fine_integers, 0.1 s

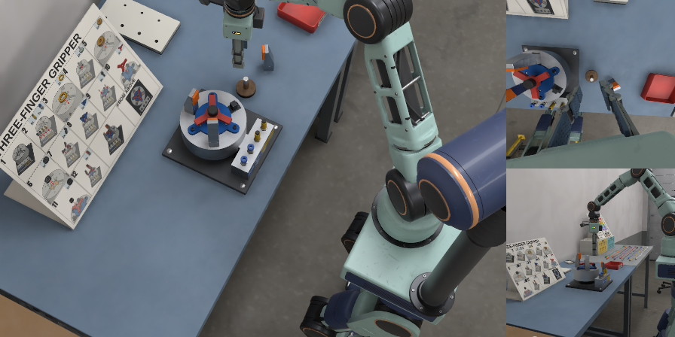R 527 -200 180, -1 0 -100, 34 -94 0, 42. Base. Camera 49 682 1849, 17 -35 -92, -89 -47 1
52702,-19977,17992,-30923,-5357,84,4235,0,0,0

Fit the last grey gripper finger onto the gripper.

51411,-24029,15392,-30662,-6702,86,4235,-6,19,0
